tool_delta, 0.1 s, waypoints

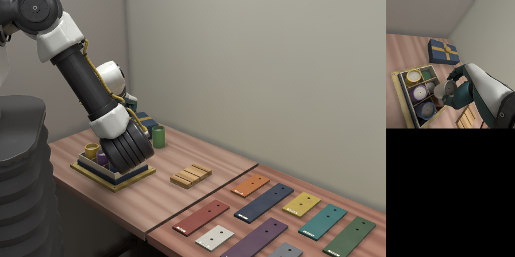R -227 600 1318, 1 100 0, 13 0 99, 38, tips 15 19 124, 24 72 125, 6 73 125, -10 43 56, -22 41 51. Base. Camera 758, 0 42 91, 100 0 0

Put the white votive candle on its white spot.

R518526514500501480486t501515497i499491498m500493498r500500500l501499501 B500500500
